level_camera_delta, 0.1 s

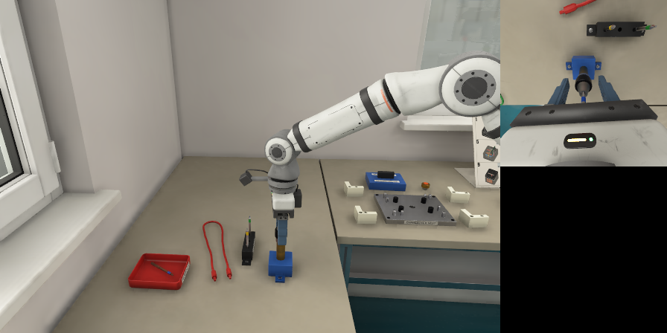R 69 491 755, -1 100 0, 1 0 100, 56. Camera 603, -1 38 92, 100 2 0

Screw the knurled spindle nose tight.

R500492500
